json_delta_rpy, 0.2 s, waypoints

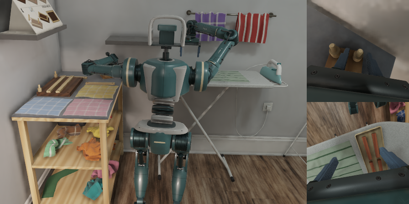R 389 -150 251, 0 0 -100, 0 100 0, 110. L 592 494 47, 67 37 -64, 47 -88 -1, 44. Base. Camera -1487 -74 660, 92 8 -39, 10 -99 3

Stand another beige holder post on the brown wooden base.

{"left": {"position": {"x": 0.1, "y": -0.1, "z": 0.0}, "grip": 0.10}, "base": {"forward": 0.0, "left": 0.1, "turn_left": 0.0}}
